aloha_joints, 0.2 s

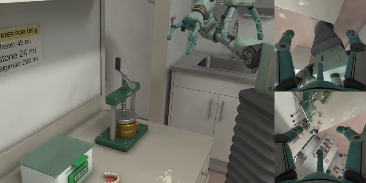R joints -7 96 54 131 -91 87 63, 364 -300 409, 61 42 -67, -73 64 -25, 100, tips 0 -59 147, 50 28 147, -50 28 147. L joints 140 5 -84 84 -87 129 -48, 310 -51 485, 0 0 -100, 0 -100 0, 142, tips 0 82 147, 71 -41 147, -71 -41 147. Torso joints 443. Camera 950 768 643, -32 -88 -36, -94 33 4
[2.435, 0.085, -1.459, 1.459, -1.518, 2.245, -0.846, 1.00, 0.000, 0.082, 0.147, 0.071, -0.041, 0.147, -0.071, -0.041, 0.147, -0.115, 1.679, 0.946, 2.292, -1.592, 1.525, 1.101, 0.70, 0.000, -0.059, 0.147, 0.050, 0.028, 0.147, -0.050, 0.028, 0.147, 0.443]

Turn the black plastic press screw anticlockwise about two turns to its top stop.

[2.435, 0.085, -1.459, 1.459, -1.518, 2.245, -0.846, 1.00, 0.000, 0.082, 0.147, 0.071, -0.041, 0.147, -0.071, -0.041, 0.147, -0.133, 1.572, 0.938, 2.343, -1.578, 1.336, 0.999, 0.65, 0.000, -0.056, 0.147, 0.046, 0.026, 0.147, -0.046, 0.026, 0.147, 0.443]
